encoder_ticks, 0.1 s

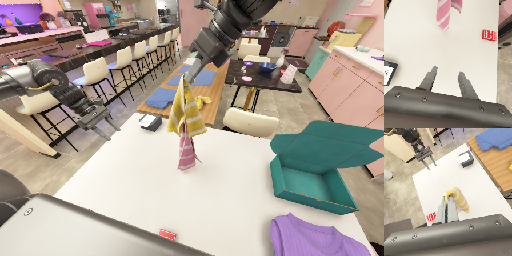R joints 123 5 -81 86 -65 30 -62, 468 118 521, 4 57 -82, 96 -25 -13, 3. L joints 125 76 -126 99 -76 37 23, 412 465 250, -4 -53 -85, -100 4 2, 50. Torso joints 755. Base. Head 15 45. Camera 129 21 674, 68 18 -71, 26 -97 0
3452,2109,1131,3029,1313,2389,1344,3,3470,2918,615,3179,1184,2474,2308,50,755,0,0,2048,2220,2560

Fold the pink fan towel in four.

3477,2083,1124,3003,1273,2393,1411,0,3443,2919,623,3178,1223,2509,2315,50,755,0,0,2048,2220,2560
